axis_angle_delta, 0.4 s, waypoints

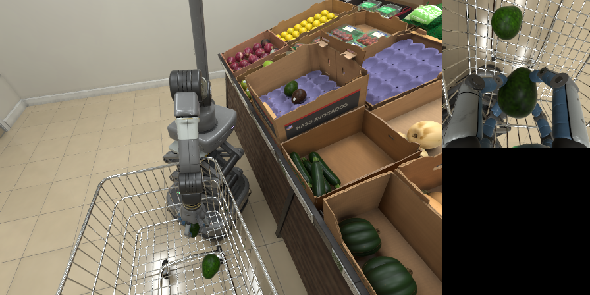R 241 -382 193, -2 -12 -99, -97 -24 5, 51, tips 0 -26 122, 34 0 123, 0 38 123, -36 0 123. Camera 523 -606 907, -40 59 -70, 85 52 -4

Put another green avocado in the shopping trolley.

position: 1.2 -0.8 -9.0; rotation: 0.43 0.70 0.57 4.9; gripper: 3.6; thumb: 0.0 0.7 -0.3; index: -1.2 0.0 -0.3; middle: 0.0 -1.4 -0.3; ring: 1.2 0.0 -0.3
